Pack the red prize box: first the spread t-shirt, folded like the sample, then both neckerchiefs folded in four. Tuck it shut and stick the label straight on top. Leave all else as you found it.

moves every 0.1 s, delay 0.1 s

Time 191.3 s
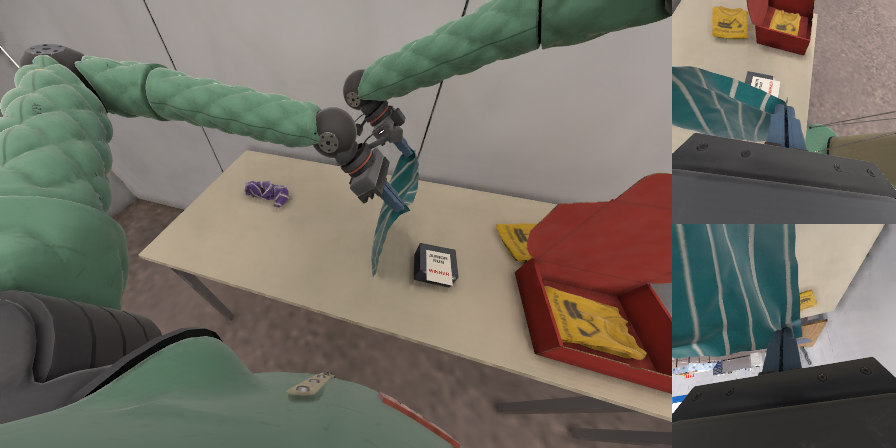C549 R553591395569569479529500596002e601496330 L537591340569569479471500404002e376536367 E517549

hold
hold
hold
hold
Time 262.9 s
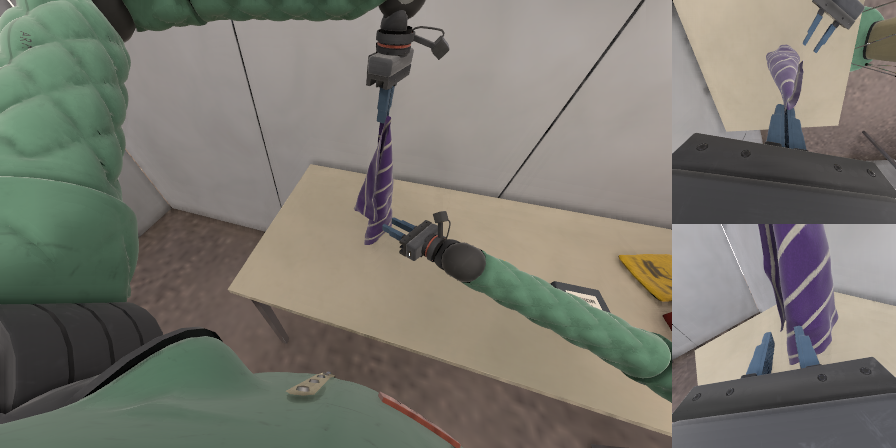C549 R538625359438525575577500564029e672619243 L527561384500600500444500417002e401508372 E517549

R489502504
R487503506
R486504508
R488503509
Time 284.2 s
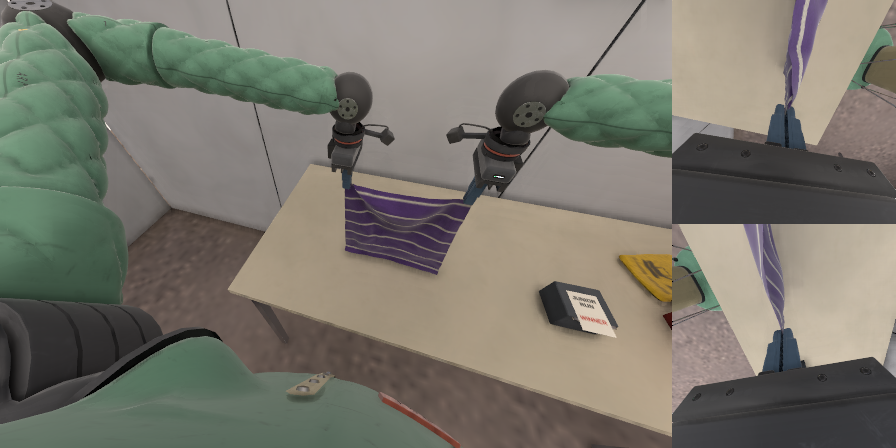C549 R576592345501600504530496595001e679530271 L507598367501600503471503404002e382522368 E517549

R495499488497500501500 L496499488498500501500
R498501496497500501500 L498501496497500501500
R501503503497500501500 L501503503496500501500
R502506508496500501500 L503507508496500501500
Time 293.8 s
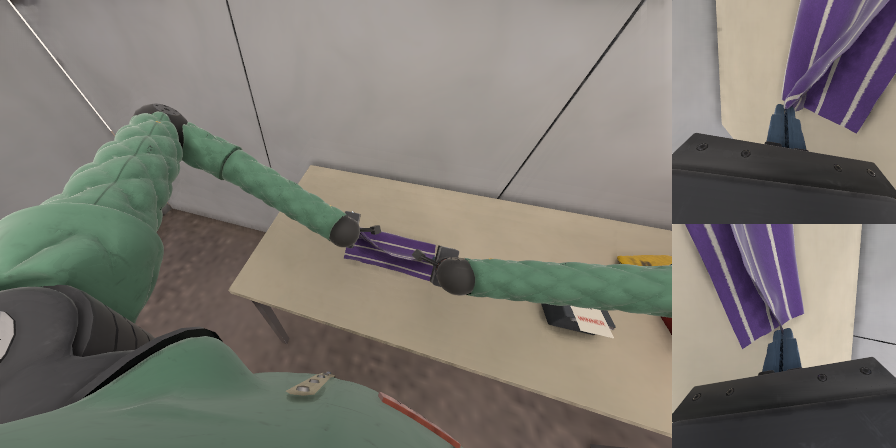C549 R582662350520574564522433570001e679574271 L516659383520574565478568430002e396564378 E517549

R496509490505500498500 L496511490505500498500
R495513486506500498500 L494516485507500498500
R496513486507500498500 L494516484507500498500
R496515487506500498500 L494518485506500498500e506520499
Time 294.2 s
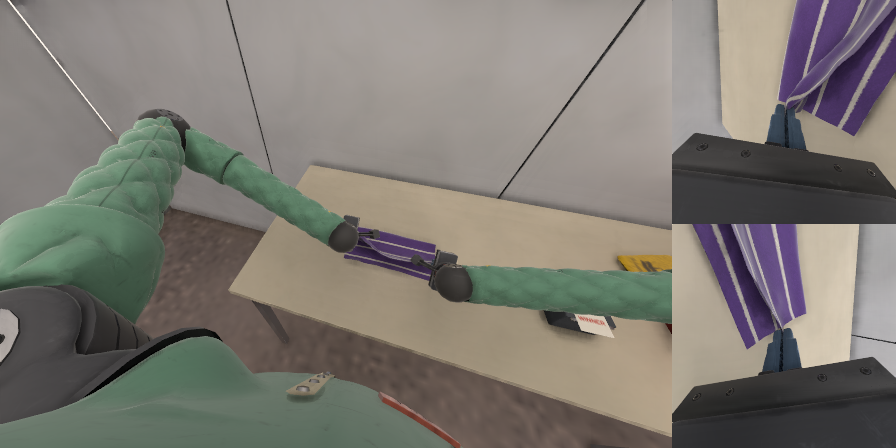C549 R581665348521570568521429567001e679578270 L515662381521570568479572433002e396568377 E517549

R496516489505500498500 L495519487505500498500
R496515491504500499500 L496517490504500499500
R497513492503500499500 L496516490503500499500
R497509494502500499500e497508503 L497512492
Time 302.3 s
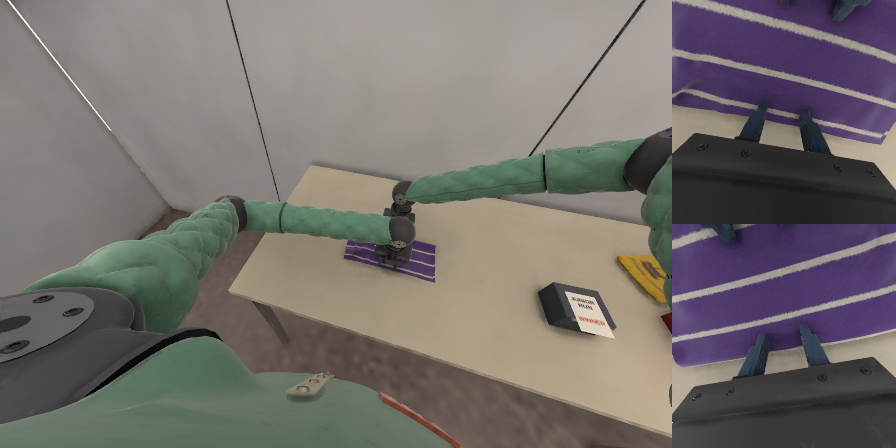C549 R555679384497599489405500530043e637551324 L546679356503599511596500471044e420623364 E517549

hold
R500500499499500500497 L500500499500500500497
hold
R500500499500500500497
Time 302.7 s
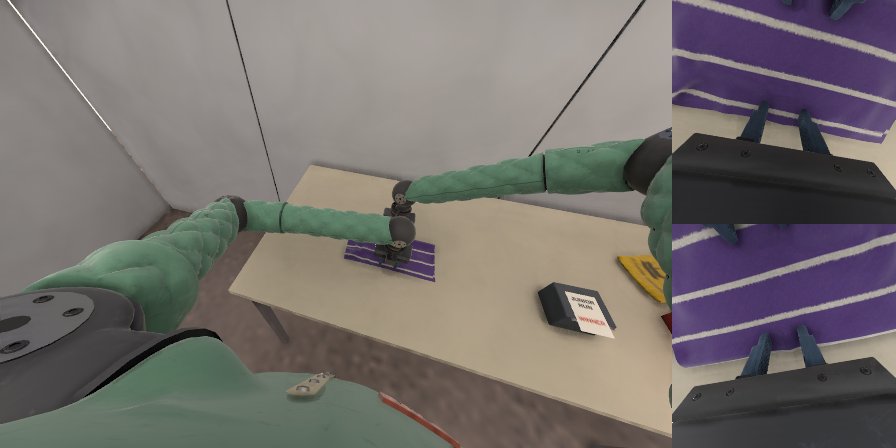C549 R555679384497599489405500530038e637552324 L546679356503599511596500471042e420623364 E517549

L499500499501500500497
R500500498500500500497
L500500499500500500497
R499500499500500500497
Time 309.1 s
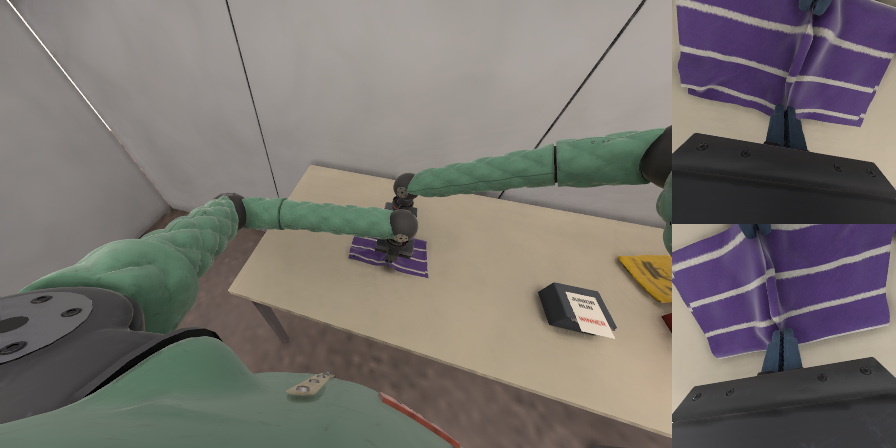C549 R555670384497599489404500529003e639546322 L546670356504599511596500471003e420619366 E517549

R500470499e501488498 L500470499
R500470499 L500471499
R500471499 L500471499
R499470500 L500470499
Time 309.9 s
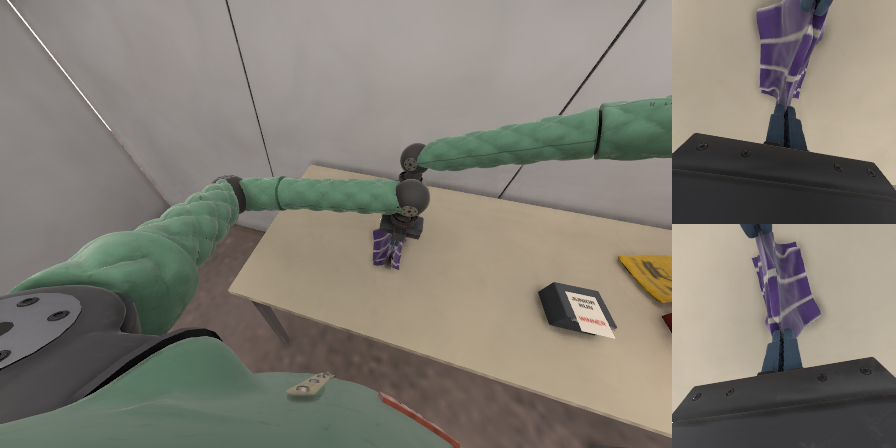C549 R555645384497599489404500530003e643531318 L546645356504599511596500471003e422609372 E517549

R505481494500510500500 L498481500500510501500
R508485492501513501500 L498484501501513500500
R509486491501514501500 L498487501501514500500
R509487490500515501500e510496490 L498487500501515501500
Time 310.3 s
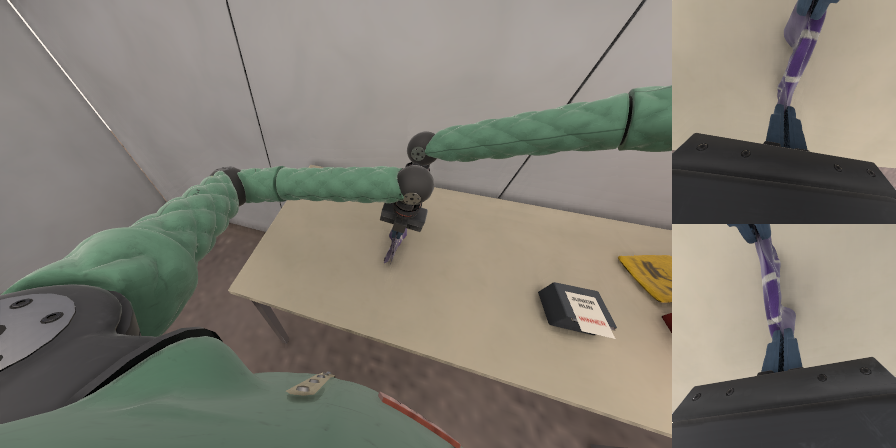C549 R557638382495599489408500539003e647526313 L546637356504599511592500461003e422604374 E517549

R509487491500515501500e508495491 L497487500501515501500
R509487491501515500500 L497487501500515501500
R509487491501515500500 L497487501500515501500
R508487491500515501500 L498487500501515501500
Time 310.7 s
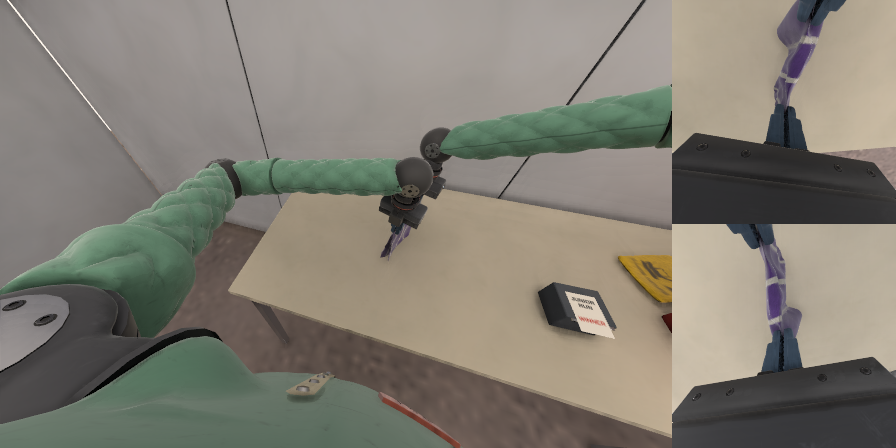C549 R562632378491599493421498561003e652521307 L545632357506599511579502439003e420598376 E517549

R509487492500515501500e508497490 L497488500501515500500
R509487491500515501500e507494490 L497487501501515500500
R509487491501516501500 L497487501501515501500
R508487491501515500500 L497487501501515501500
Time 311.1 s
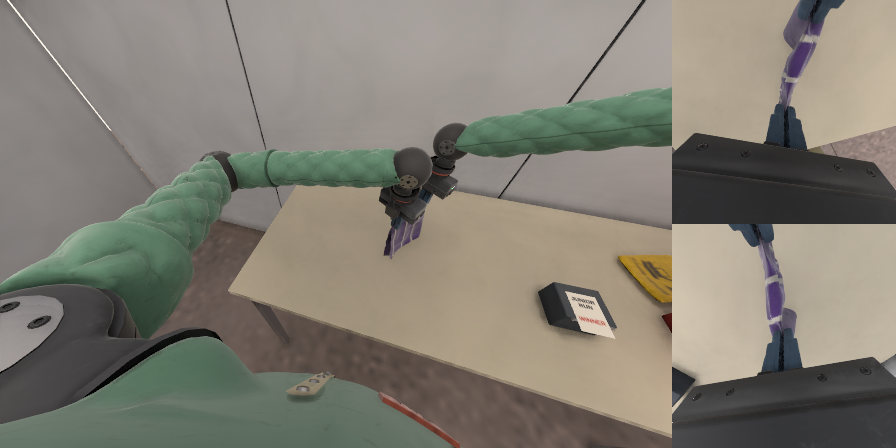C549 R565627375489599495435497576003e657517300 L544627357507599511565503424003e418593377 E517549

R508488490501515500500 L498487501501515501500
R507488490502514501500 L500488502502514501500e500487504
R505489489504514501500 L502489502503514501500
R505488488505515500500e507492487 L503489502504515500500
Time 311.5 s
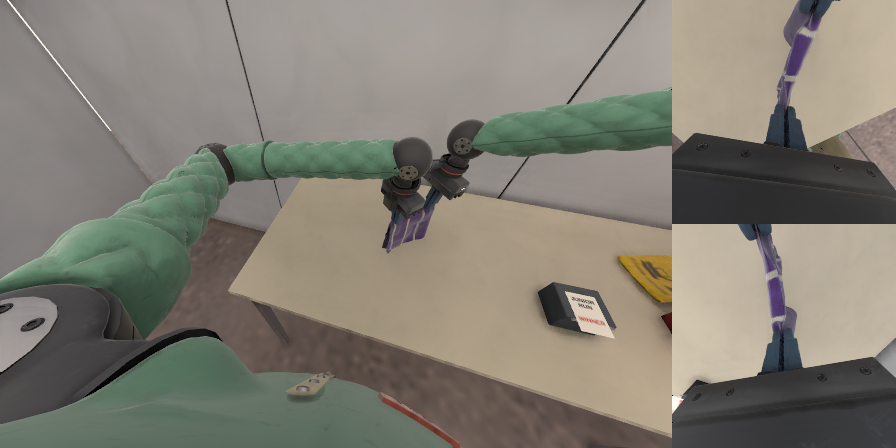C549 R569622371487599500456494590003e662514293 L543622359509599511544506410003e418588379 E517549

R505488487505515500500e505491488 L504489501505515500500
R505489488504514500500e507496488 L503489502505514500500
R504490488504514500500e511506487 L503489502505514500500
R504490488505514500500e514514486 L503489503505515500500
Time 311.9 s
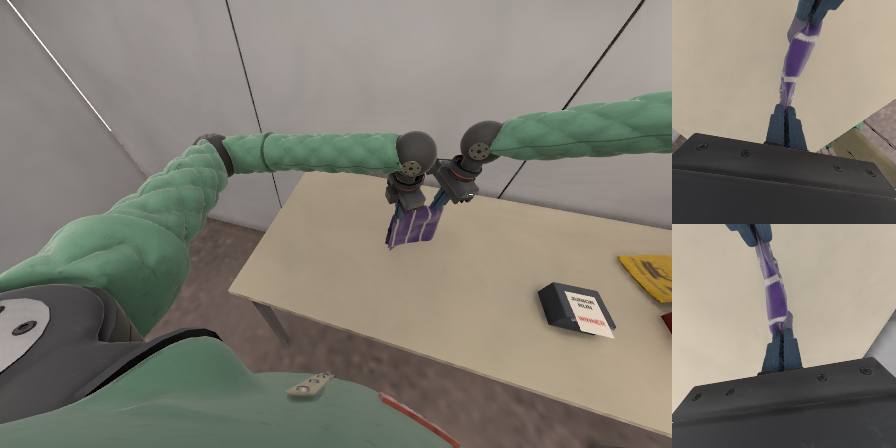C549 R572617366488599510477487597003e665510285 L545617360511598516523513404003e419583381 E517549

R505489488505514501500 L504489503505515501500
R505489488505514501500 L504489503505514501500
R505489488504514500500 L503489501505514500500
R504489488504515500500 L503489502505514500500
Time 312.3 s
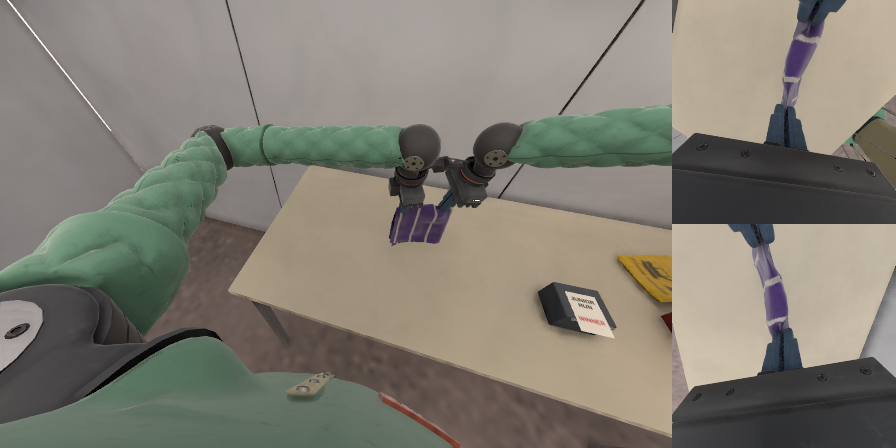C549 R574614362489598519496481598003e671512276 L547614361514597519504519402003e419578382 E517549

R504489488505514500500 L503489503505514500500
R504490489504512500500 L503491502504513500500
R504491491503511500500e503499494 L502491501503511500500
R503494493503509500500e501498497 L502493501503508500500
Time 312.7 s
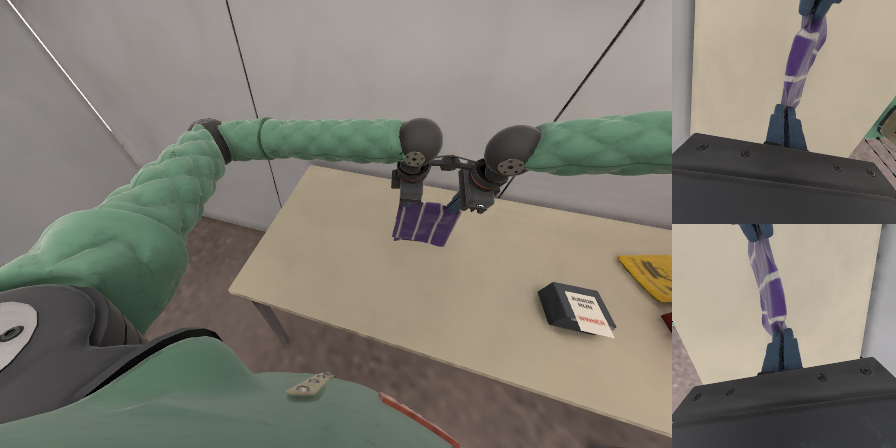C549 R577609357495596528519473594003e674510270 L549609363518595523481527406003e419574383 E517549

R501495494502506500500 L501495501502506500500
R500497497501503500500 L499497500501503500500
R499498499
hold
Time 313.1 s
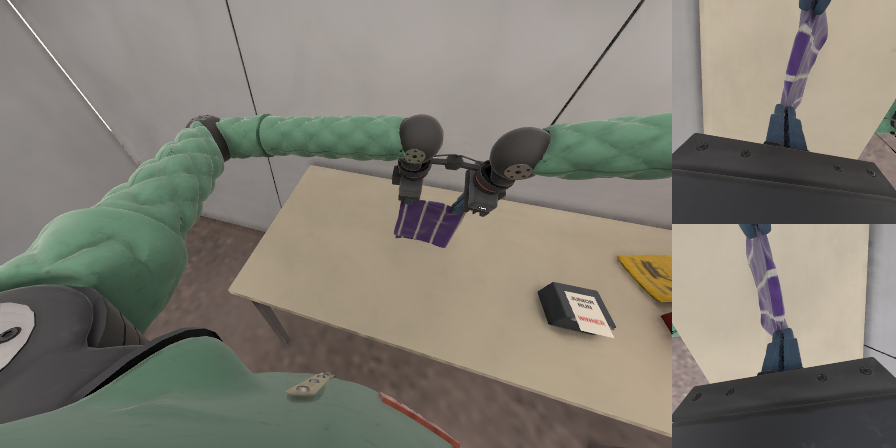C549 R578607355497595532528470591003e675509268 L550607364521595524472529409003e419573383 E517549

hold
hold
hold
hold
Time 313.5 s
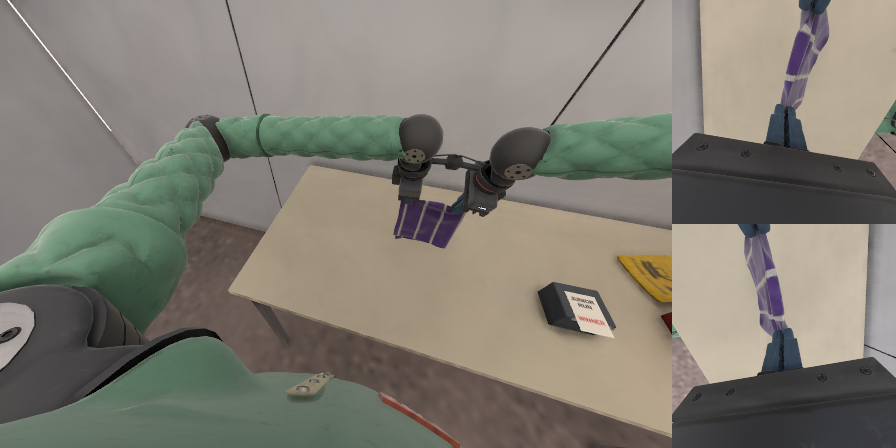C549 R578607355497595532528471591003e675509267 L550607364521595524472529409003e419573383 E517549

hold
B500497500
B499493500
B499490500
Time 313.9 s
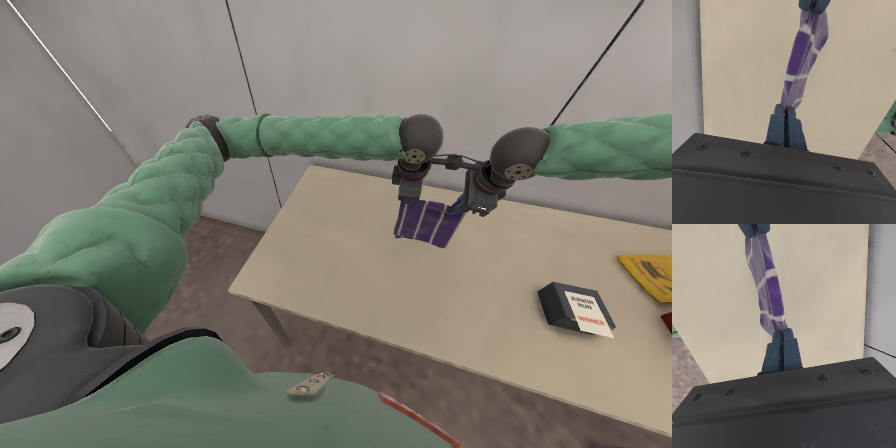C549 R578607355497595532528471591003e675509267 L550607363521595524472529409003e419573383 E517549

B499487500
B498483500
B498479500
B498476500
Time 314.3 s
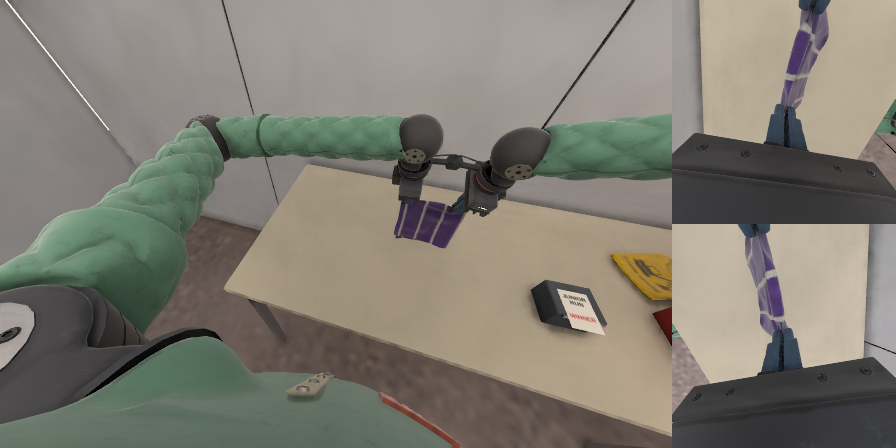C549 R578607355497595532528471591003e676509267 L550607363521595524472529409003e420573382 E517549

B497473500
B497470500
B497467500
B497464499
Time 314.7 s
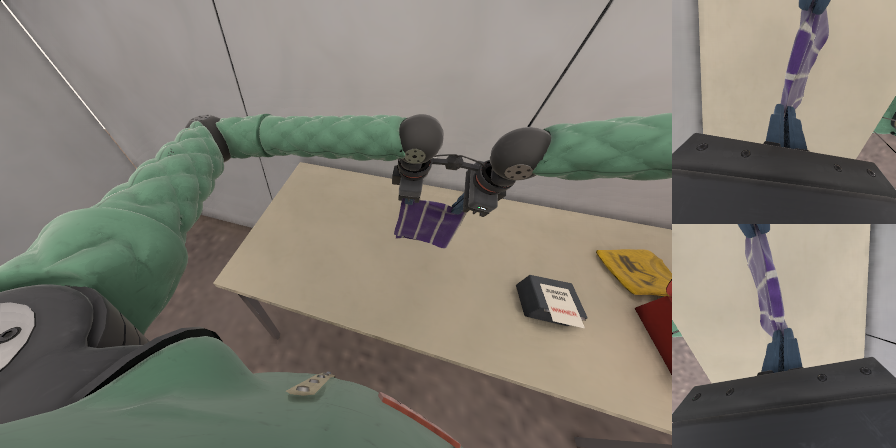C549 R578607355497595532528471591003e675509267 L550607363521595524472529409003e419573383 E517549

B496462499
B496459500
B496455500
B495454500
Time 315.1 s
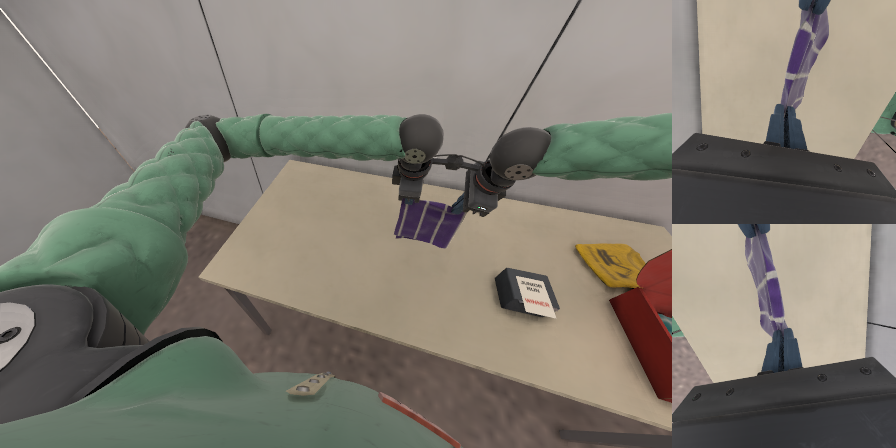C549 R578607355497595532528471591003e675509267 L550607363521595524472529409003e419573383 E517549

B495451499
B495449499
B495449500
B495445500
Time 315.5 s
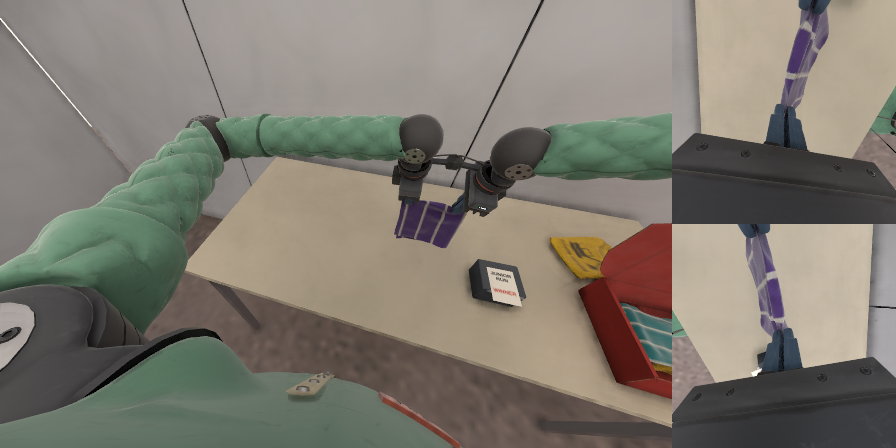C549 R578607355497595532528470591003e675510267 L550607363521595524472530409003e419573383 E517549

B495444500
B494444499
B494441499
B495441500
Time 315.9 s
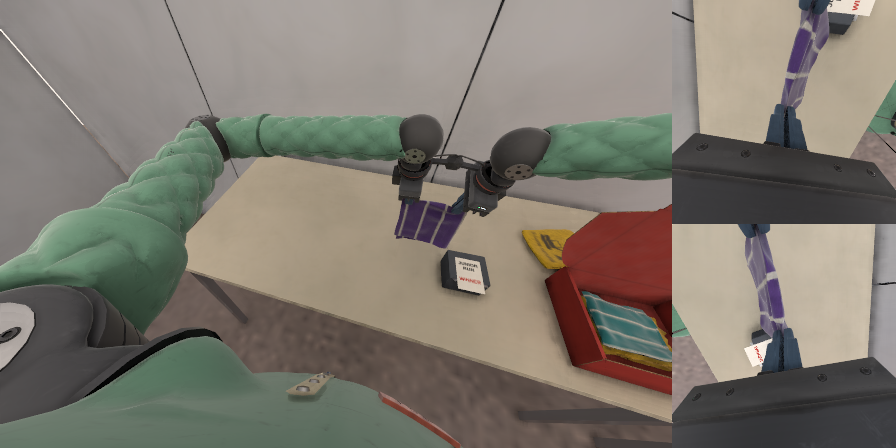C549 R578607355497595532528471591003e675509267 L550607363521595524472529409003e419573383 E517549

B494441500
B494441499
B494439499
B494438500
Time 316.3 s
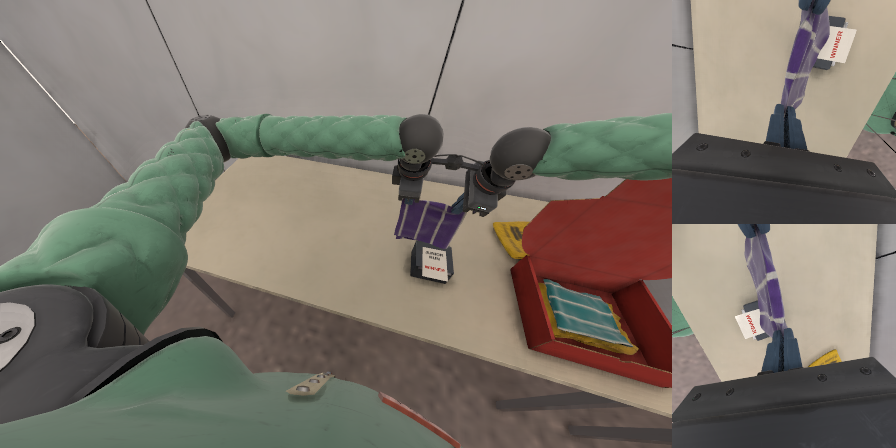C549 R578607355497595532528471591003e677509266 L550607364520595524472529409003e421573382 E517549

B494440500
B494439499
B494440499
B494440500
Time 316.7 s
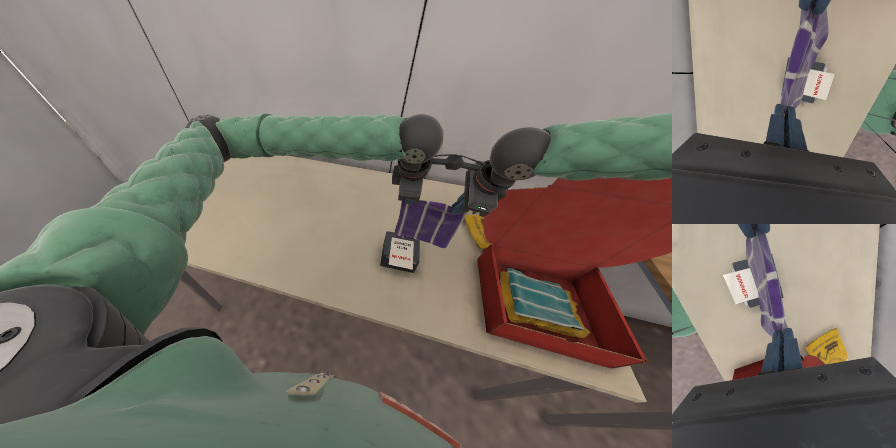C549 R578607355497595532528471591003e674509268 L550607364520595524472529409003e418573383 E517549

B495442500
B495444499
B494444499
B495445500
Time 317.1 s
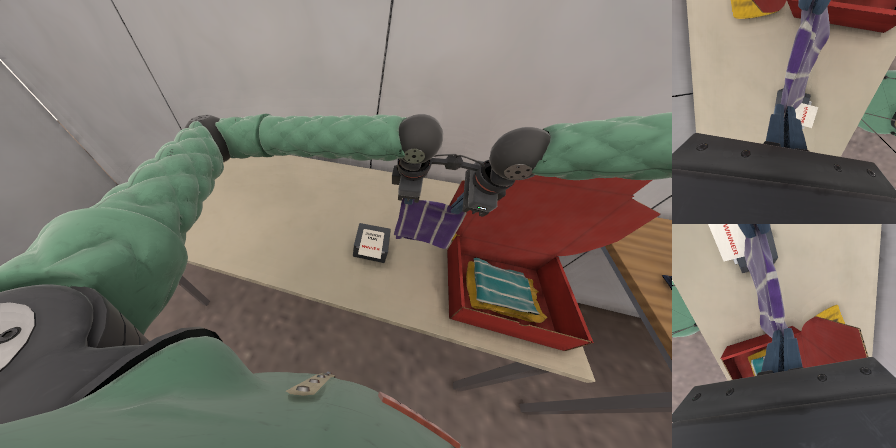C549 R578607355497595532528471591003e674509268 L550607364521595524472529409003e418573383 E517549

B495448500
B495448500
B495451500
B495453499
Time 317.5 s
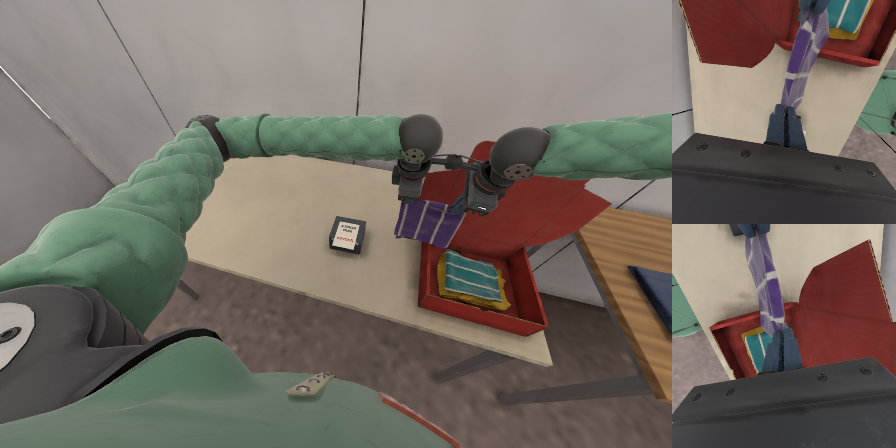C549 R578607355497595532528471591003e677509267 L550607364520595524472529409003e421573382 E517549

B496457499
B496458500
B496461500
B497463500
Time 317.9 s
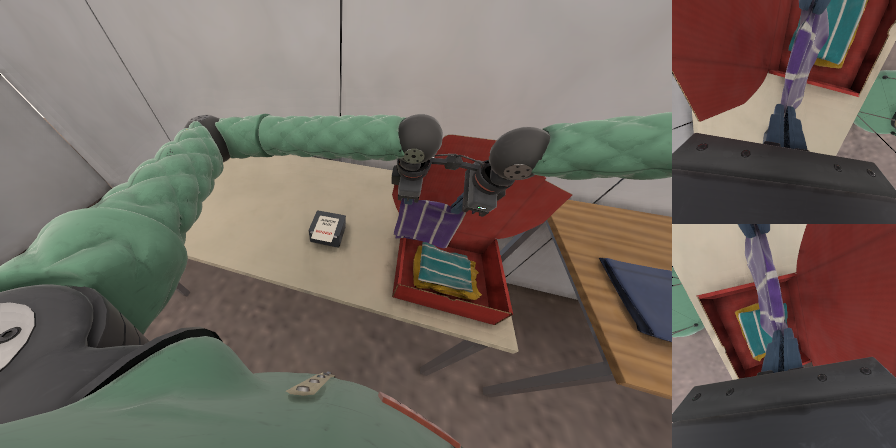C549 R578607355497595532528470591003e676509267 L549607364520595524472530409003e420573382 E517549

B497465500
B497469500
B497472500
B498475500
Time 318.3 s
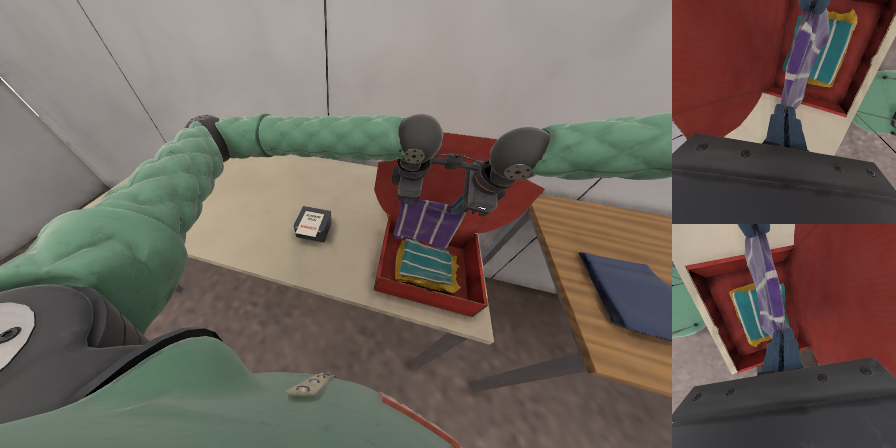C549 R578607355497595532528471591003e674509268 L550607364520595524472529409003e418573383 E517549

B498479500
B498482500
B499485500
B499488500
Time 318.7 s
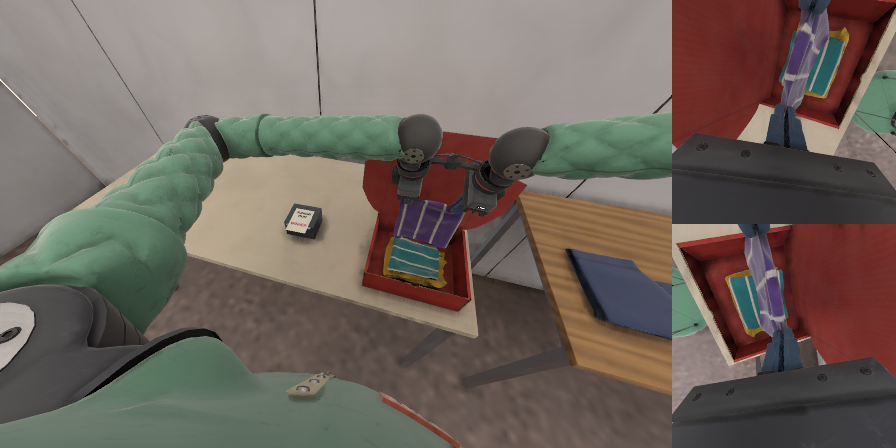C549 R578607355497595532528471591003e675509268 L549607364520595524472529409003e418573383 E517549

B499493500
B499496500
hold
hold
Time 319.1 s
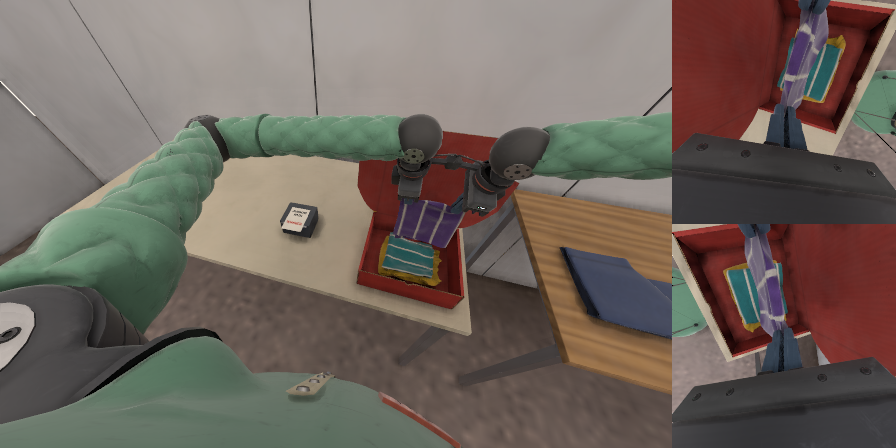C549 R578607355497595532528471591003e674509268 L549607364520595524472529409003e418573383 E517549

hold
hold
hold
R500501503502500499500 L500501503502500499500
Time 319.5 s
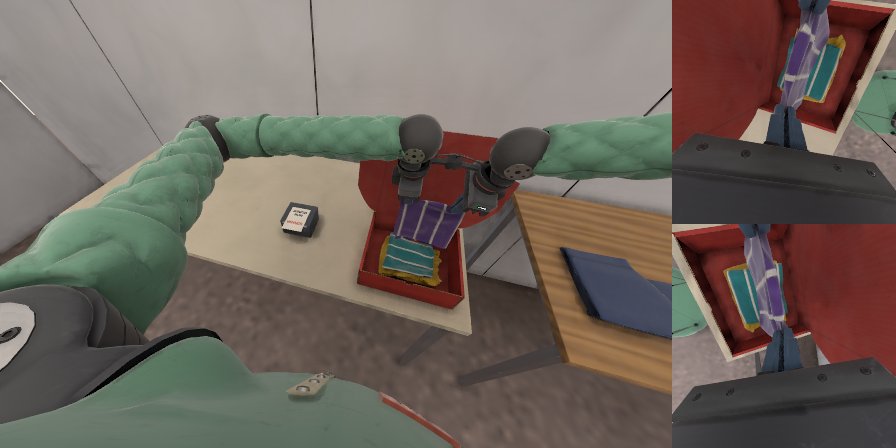C549 R578607355497595532528471591003e675509267 L550607364521595524472529409003e419573383 E517549

R501504508504500499500 L501504508504500499500
R502507514506500498500 L502508514506500498500
R503510518508500497500 L503510518508500498500
R504512521509500497500 L503512521509500498500
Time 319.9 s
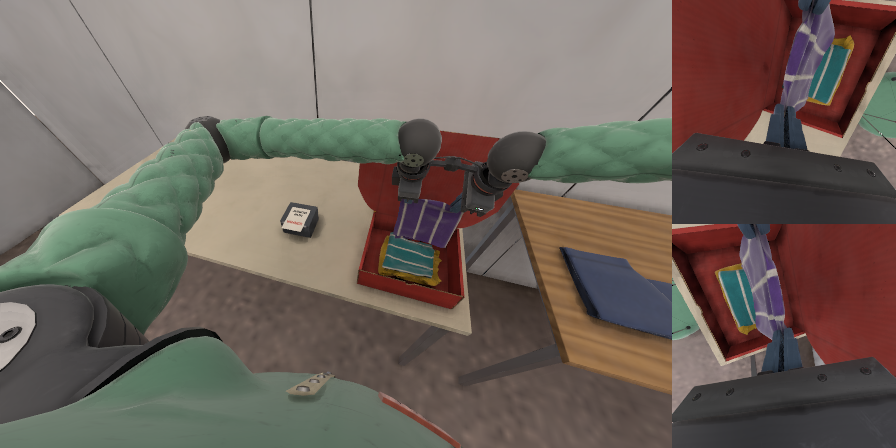C549 R579609357498594535528467590003e674511269 L551609366522594528473533410003e418574383 E517549

R505511521509500497500e497511514 L504511520510500497500
R505512520510500497500e497513514 L505512520510500497500
R504513519509500497500e498516514 L504513519509500498500
R503516516508500497500e496518516 L503515517508501498500
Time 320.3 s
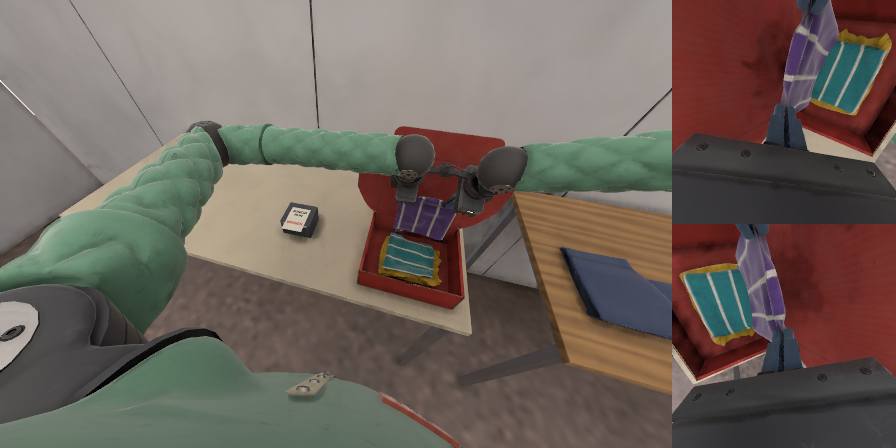C549 R582615368502587549526453584003e674516273 L553616376525587542474547416003e417576382 E517549

R502517514507500498500e497518515 L502517514507501498500
R502519512506500498500e498520514 L502519512506500498500
R503518510505500498500e498520512 L502518511505500498500
R502514508504500499500e498517510 L501515508504500498500
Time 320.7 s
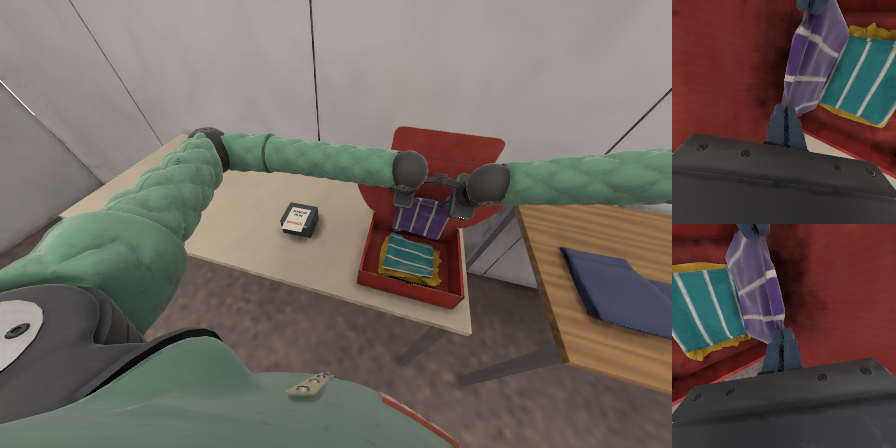C549 R583623374505583556524444579003e673523278 L555623383528583549475556421003e417580381 E517549

R500509505503500499500e498513509 L500509505503500499500
R500506503502500499500e500513506 L499505503502500499500
R500505502502501499500e500517505 L499505502502500499500
R500506503e502519504 L500506503
